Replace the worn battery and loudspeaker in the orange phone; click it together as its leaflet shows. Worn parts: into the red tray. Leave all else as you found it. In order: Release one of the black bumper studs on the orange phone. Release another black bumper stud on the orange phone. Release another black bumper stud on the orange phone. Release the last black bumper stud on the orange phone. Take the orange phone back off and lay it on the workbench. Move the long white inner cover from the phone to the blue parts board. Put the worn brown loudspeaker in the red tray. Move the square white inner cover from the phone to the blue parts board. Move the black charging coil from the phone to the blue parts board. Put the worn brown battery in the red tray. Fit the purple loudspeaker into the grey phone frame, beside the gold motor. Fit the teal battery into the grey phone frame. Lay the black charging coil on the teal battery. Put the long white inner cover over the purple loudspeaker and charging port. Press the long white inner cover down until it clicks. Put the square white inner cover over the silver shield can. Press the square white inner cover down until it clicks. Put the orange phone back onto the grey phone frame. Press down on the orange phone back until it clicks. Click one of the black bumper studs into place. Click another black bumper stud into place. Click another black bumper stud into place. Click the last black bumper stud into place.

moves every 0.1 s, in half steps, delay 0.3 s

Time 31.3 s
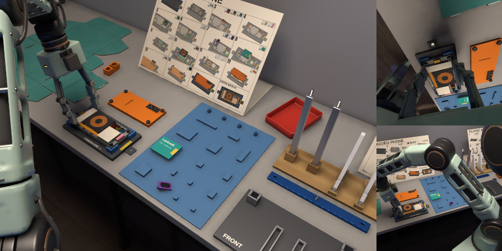C544 R431657425521596482562501579067e433550361

hold
R500500500
R500498500500498500500
hold
R500498500502498499500
R500500500
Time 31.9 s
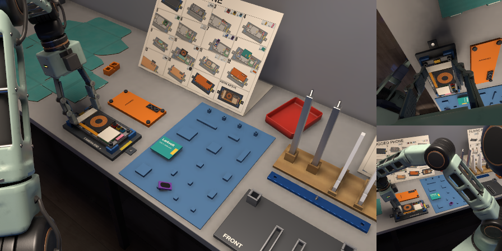C544 R431657425521596482561501579067e433550361

R500496500500502500500
R500490500
R505484496500502500500
R522478477
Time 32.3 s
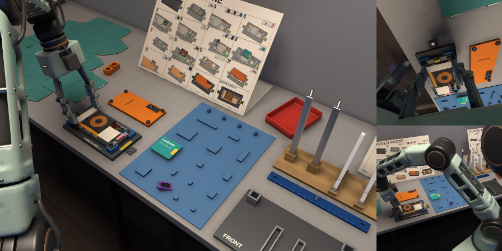C544 R431657425522596483561500580067e433550361

R546476455
R565484437
R575494427
R578498424
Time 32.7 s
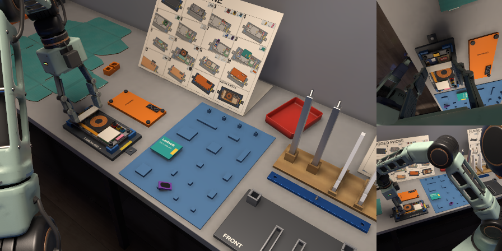C544 R434653421522596482561500579067e434547358

R578498424
R578500424
R578502422
R578506422502500499500
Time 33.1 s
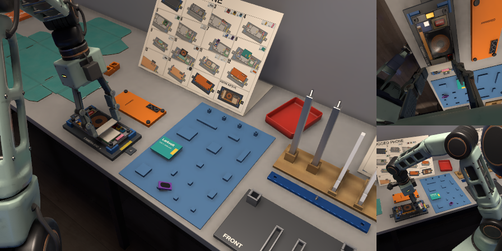C544 R450652405521596483562500579067e440537345

R573514428
R556536445
R536554466
R517546486
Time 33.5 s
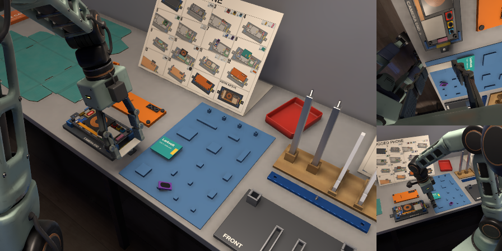C544 R467653388521596484562499579067e445531333

R505524496
R500508500
hold
hold
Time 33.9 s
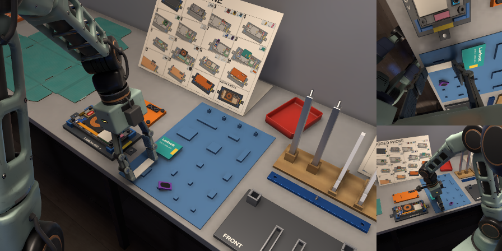C544 R474662381522596483562500579067e447531333

R500502500500500500510
R500502500500500500509
hold
hold
R500494497
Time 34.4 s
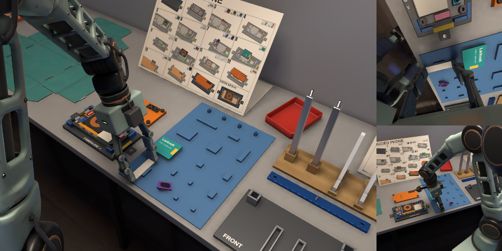C544 R474662381522596483561500579067e447531334

R500482500
R495462507501500502500
R487440516505500506500
R471440534510500515500
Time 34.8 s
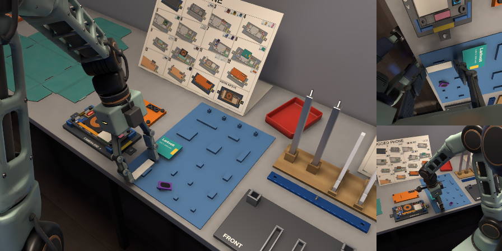C544 R474662381522596483561500579076e447531333

R450456559519500526500
R432476578525500534500
R428492583526500536500
R427500585527500537500
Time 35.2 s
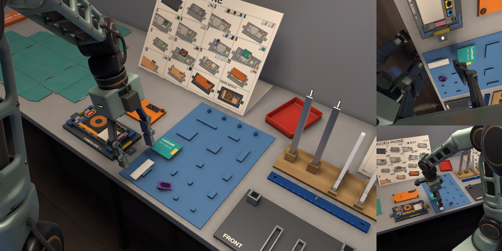C544 R471651385516598488562500579076e447529326

R427500587529500539500
R427500585529500539500
R427502585529500539500e532514530
R436508577526500533500
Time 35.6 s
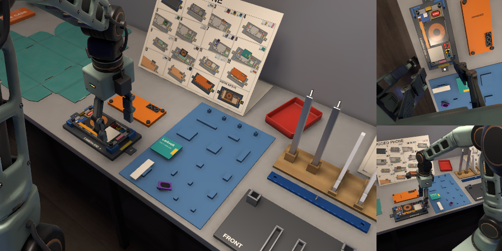C544 R455648403491599507562500579076e449529327

R451518563521502526500
R466520540515502519500
hold
R497502503503500503500
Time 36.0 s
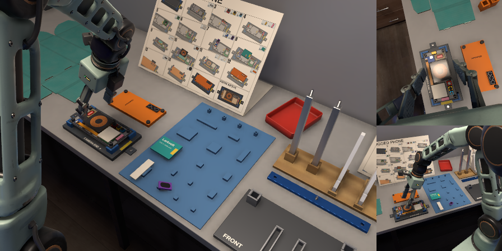C544 R440649421465590526561501579076e454532334

hold
hold
hold
hold
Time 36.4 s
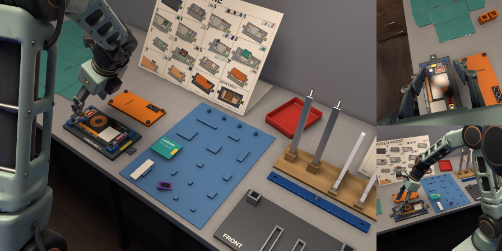C544 R436651426458585532562501579076e458534338

R497502500
hold
hold
hold
R499508498500500500461
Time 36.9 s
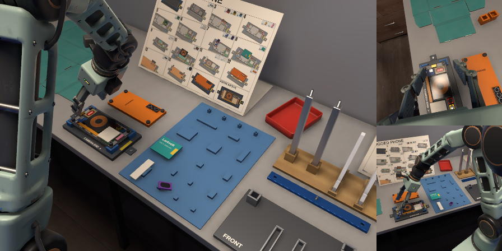C544 R436651426458585532562501579076e458534338

R495516497
R496520498
R499520498
R502520499
R500518500
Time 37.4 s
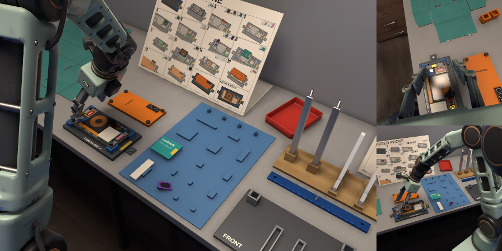C544 R435653426458585532562501579069e458535339

R500510500
hold
hold
R500502500500500500490
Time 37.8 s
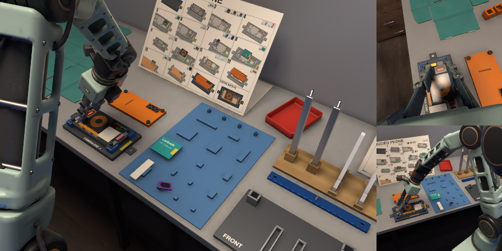C544 R435657426458585532562501579037e460536341

hold
hold
hold
hold
R499504498500498500493
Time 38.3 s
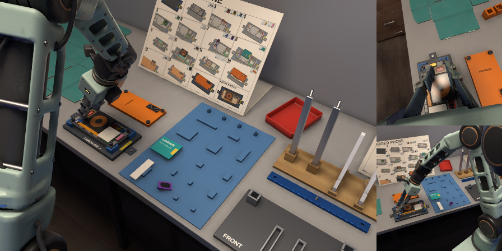C544 R435657426458585532562501579031e460536341

R499500498500498500504
R499496498
R499490498
R499482498
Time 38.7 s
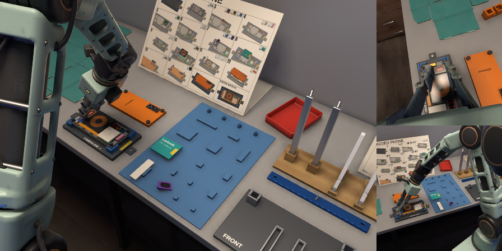C544 R435657426458585532561501579031e460537341

R516472500499504498500
R541464500496510498500
R571468499493516498500
R602484500491524495500
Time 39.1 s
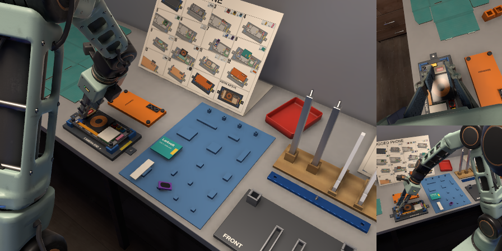C544 R435655426458585532561501579031e459536340

R621496500491528492500
R627500498492530493500
R624500498492530493500
R624500498494530492500
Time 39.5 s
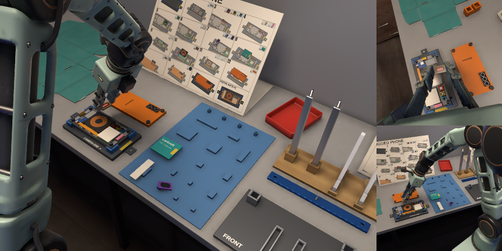C544 R450649425464587533571503571031e459534336

R624502498494530492500
R625502499497530493500
R625500499497530493500
R624500498497532493500
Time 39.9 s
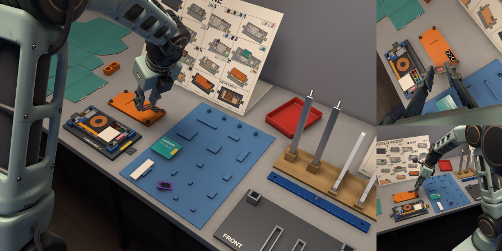C544 R477649425476591534585503553031e463535337

R622500499499532493500
R625500499501532492500
R624500500501530492500
R623500506502530493500
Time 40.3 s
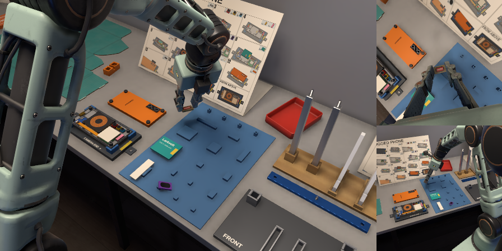C544 R505649424488593535595500532031e468538340

R622500512503532495500
R623500519505532493500
R618500523507530492500
R620500524507530492500e545550528
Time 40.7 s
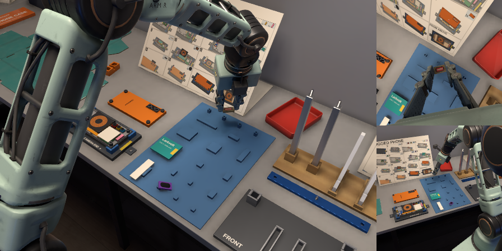C544 R532650424501593537599496509031e475544345

R621500526508530494500e549556525
R619502527509530492500e550564527
R601512524508526494500
R576522518508520494500
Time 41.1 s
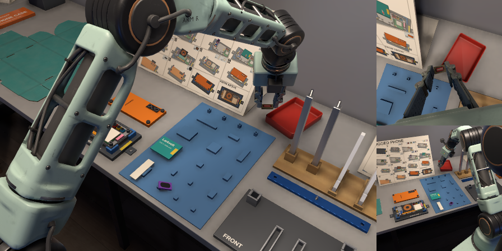C544 R559650428513592538599492485031e485554352

R546522512506512495500
R518510506
hold
hold
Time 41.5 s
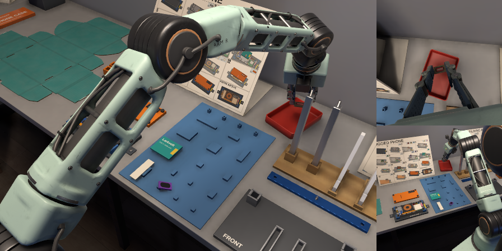C544 R582652432524589538594490466031e495569357

hold
R500502500
hold
hold
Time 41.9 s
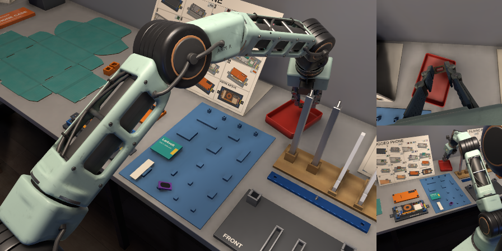C544 R584653433526588539593489464031e496570358

hold
R495530507
R490556510500502500500
R492550509
R497520503
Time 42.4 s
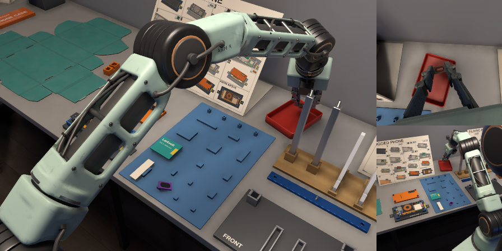C544 R584654433526588539593489464031e496570358

R499504498
hold
hold
R500502500500500500510
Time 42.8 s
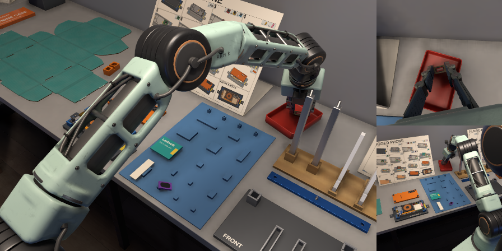C544 R583663435526588539592489463031e496573360

R500502500500500500508
hold
hold
R498494501
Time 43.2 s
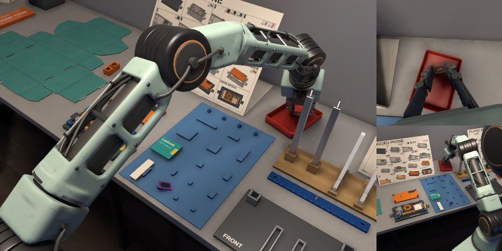C544 R583663434526588539592489463036e496573359

R498486501
R500472500
R500458500
R490450498498492501500
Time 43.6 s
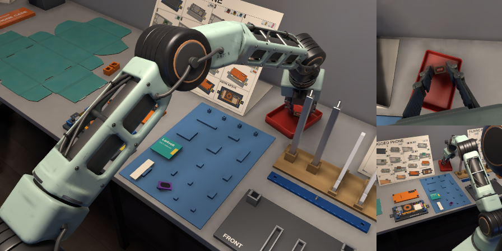C544 R583662435526588539592489463039e496573359

R474446490497478503500
R453454484494462502500
R430476477493444503500
R417494474493434503500
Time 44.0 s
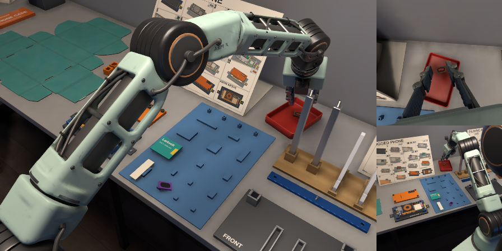C544 R581653434524589540594489468039e495570358

R416500473491432502500
R413500472490432500500
R415502474490432500500
R415502471490432500500
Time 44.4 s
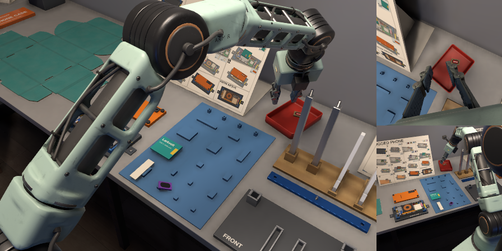C544 R565648429505591541599490511039e494561351

R416502473489432499500
R415502471490432498500
R413502472492432496500
R415502471492432493500
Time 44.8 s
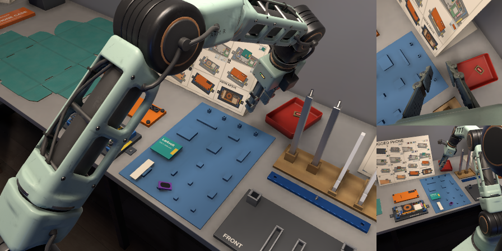C544 R547648424487594533581491558039e493556347

R415502474492430493500
R415500474492432493500
R417500474494434492500
R416500478497432493500
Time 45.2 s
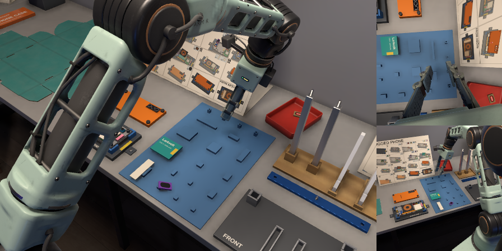C544 R528648418478596518540492591039e488551345

R414500482497432493500
R415502484498434491500
R413500485501432492500
R413500485501432492500
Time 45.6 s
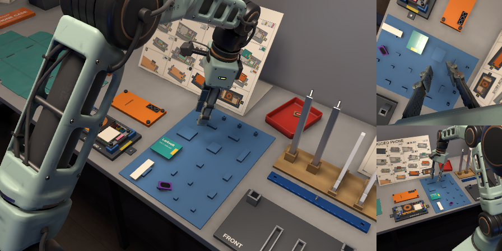C544 R509648412479598503488494599039e480545344

R413500485501434492500
R415500487502434493500
R413498488505432493500
R412498486506432495500
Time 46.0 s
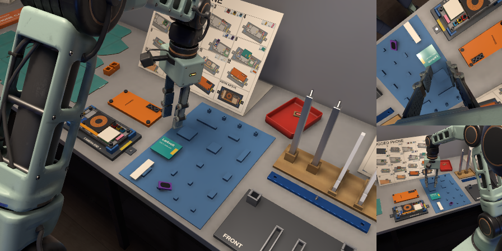C544 R490648409487599494440497580039e470540341

R413500485506434495500
R415500487506434495500
R413502488507434497500
R424510489507442499500
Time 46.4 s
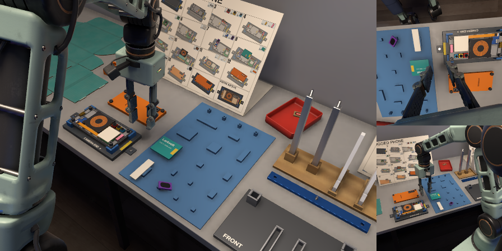C544 R471648406495600494408498540039e462535337

R441524491506456501500
R465526495503472500500
R486514498
hold
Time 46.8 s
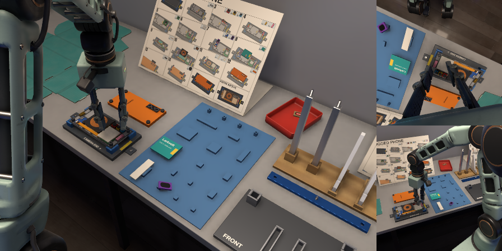C544 R453650404500600498400500494039e456532332

hold
R500500500
hold
hold
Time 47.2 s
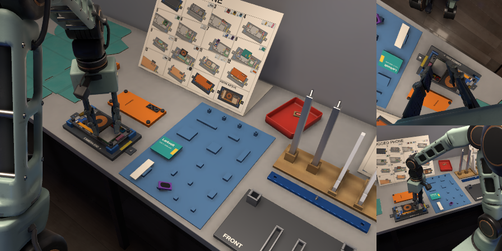C544 R450652404500600499401500485039e455532333

R500498500
hold
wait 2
R501508502500500500526
R504514502
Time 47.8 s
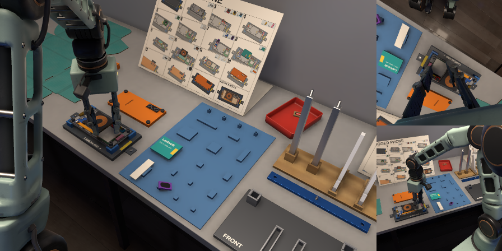C544 R450652404500600499401500486039e455532333

R503518500e510504510
R500516500e510504510
R500516500
R500516500
R500510500
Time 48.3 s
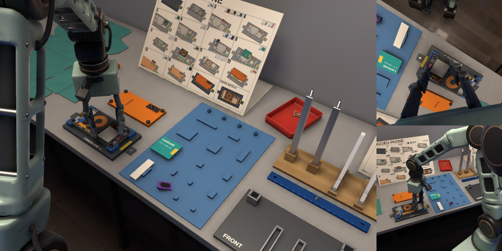C544 R451655404500600499401500486059e456532334

hold
hold
hold
R500502500500500500487
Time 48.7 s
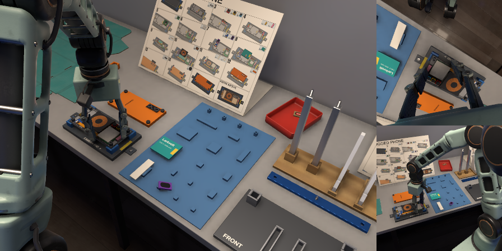C544 R451658404500600499401500486065e457533336

hold
hold
R500502500
hold
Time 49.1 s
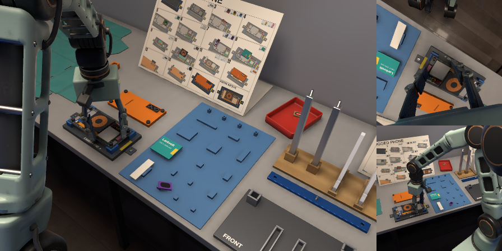C544 R451658404500600499401500486064e457533336

hold
R500502500500500500490
R500500500500498500500
hold
R500498500500498500500
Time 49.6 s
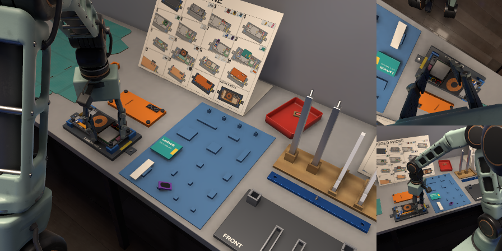C544 R451657404500600499401500486059e457533336

R500498500500496500500
R500496500500498500500
R500498500500502500500
R500492500
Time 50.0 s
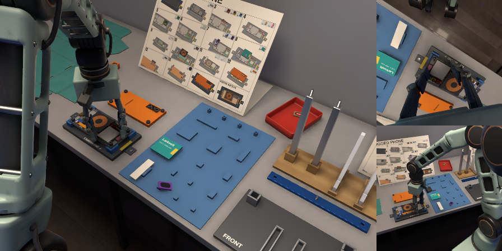C544 R451657404500600499401500485059e457533335

R503486500500502500500
R526478500
R559474496
R595482493
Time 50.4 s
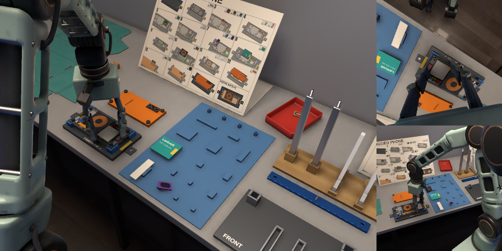C544 R451656404500600499401500485059e457533335

R619492491
R626500491
R629500491
R629502491
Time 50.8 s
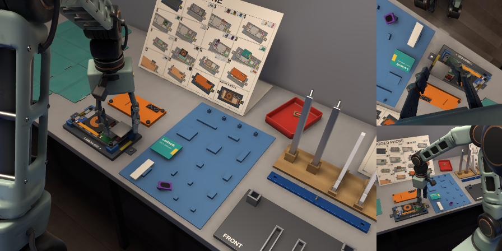C544 R463652403500600499401500485059e459532331

R631500490
R628506490
R625514489
R597536493
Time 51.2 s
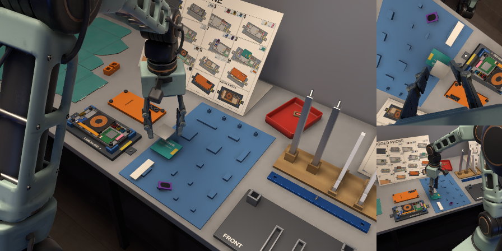C544 R491652401499600499401499485059e469534331

R562556497
R527550499
R507528499
R499512498
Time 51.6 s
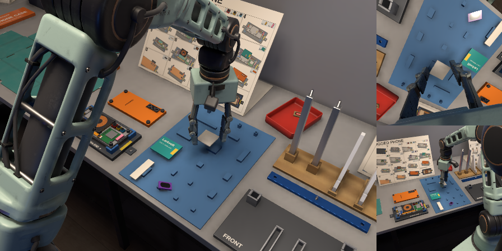C544 R517655398498600499401498485059e480540334

hold
hold
R495498507
R492496509
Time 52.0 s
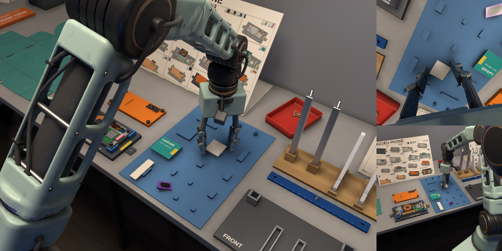C544 R521663398500600499401500485059e484543336

R495500507
R498504501
R500506500
hold
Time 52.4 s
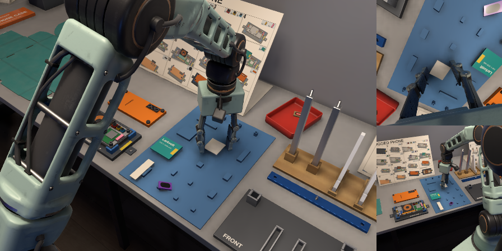C544 R520662399500600499401500485059e484543336

hold
R500504500500500500510
hold
hold
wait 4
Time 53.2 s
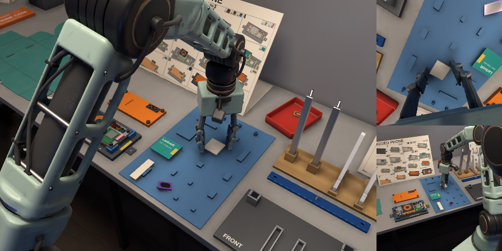C544 R520663399500600500401500485059e484543337

hold
R500492500
R500482500
R491462502500502500500
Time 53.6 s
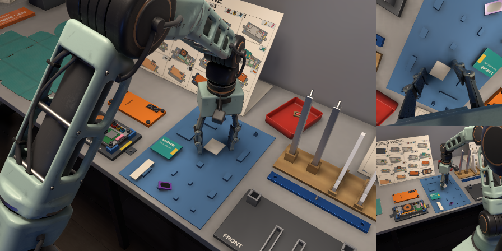C544 R520663399500600499401500485069e484543337

R480440504500506500500
R450438512500516500500
R411458520500526500500
R383480527498532501500
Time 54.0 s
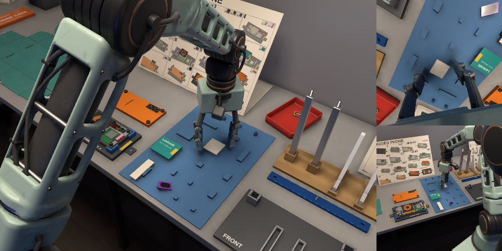C544 R519659399500600500401500486069e482542335

R376492528498536501500
R373498528500538500500e458490505
R372500529500538500500e459494507
R375500529501536502500
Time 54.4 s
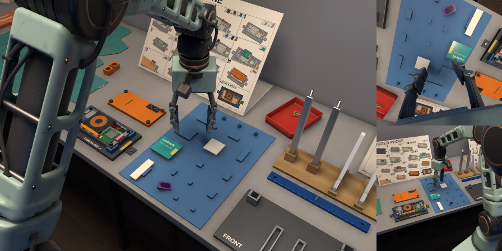C544 R501649403500600500400500504069e471536334

R373500528500536503500
R376500528500538503500
R375502529501538502500
R391512524500532500500
